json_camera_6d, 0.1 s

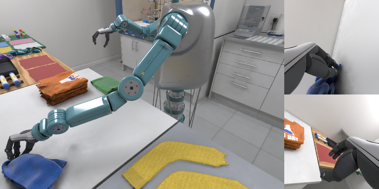R -299 -360 1161, -36 82 44, -91 -23 -33, 50, tips 15 14 124, 21 79 125, 4 79 125. L -464 235 606, -37 92 13, 93 36 6, 0, tips 16 -36 126, 22 -51 126, 4 -50 126. Base. Camera 1364, 0 -84 -54
{"right": {"position": [-0.299, -0.360, 1.161], "rotation": [0.174, 0.525, -0.833, -0.915, -0.227, -0.334], "gripper": 0.050, "thumb": [0.015, 0.014, 0.124], "index": [0.021, 0.079, 0.125], "middle": [0.004, 0.079, 0.125]}, "left": {"position": [-0.464, 0.235, 0.606], "rotation": [-0.012, -0.145, 0.989, 0.930, 0.362, 0.064], "gripper": 0.000, "thumb": [0.016, -0.036, 0.126], "index": [0.022, -0.051, 0.126], "middle": [0.004, -0.050, 0.126]}, "base": [0.000, 0.000, 0.000]}

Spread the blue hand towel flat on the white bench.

{"right": {"position": [-0.299, -0.360, 1.161], "rotation": [0.174, 0.525, -0.833, -0.915, -0.227, -0.334], "gripper": 0.050, "thumb": [0.015, 0.015, 0.124], "index": [0.021, 0.079, 0.125], "middle": [0.004, 0.079, 0.125]}, "left": {"position": [-0.464, 0.235, 0.606], "rotation": [-0.012, -0.145, 0.989, 0.930, 0.362, 0.065], "gripper": 0.000, "thumb": [0.017, -0.052, 0.120], "index": [0.020, -0.041, 0.122], "middle": [0.004, -0.044, 0.124]}, "base": [0.000, 0.000, 0.000]}
